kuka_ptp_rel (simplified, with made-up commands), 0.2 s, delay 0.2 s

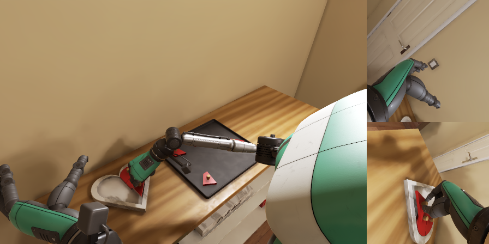R joints 25 49 -19 106 63 -60 -50, 538 -251 60, 36 -16 -92, 42 91 0, 1, tips 15 35 124, 16 59 126, 6 44 65, -10 41 58, -22 41 52. L joints 44 28 -30 137 1 -67 128, 518 43 439, 61 -79 3, -79 -61 -4, 96, tips 15 12 123, 21 -106 124, 4 -106 125, -13 -107 122, -28 -104 102. Torso joints 239. Base. Camera 211 228 748, 27 -76 -60, -94 -35 3

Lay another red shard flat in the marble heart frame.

R: PTP_REL {A1 -1.22, A2 -0.16, A3 1.05, A4 -1.32, A5 4.11, A6 2.06, A7 -4.53}
R: GRIP(0.0)
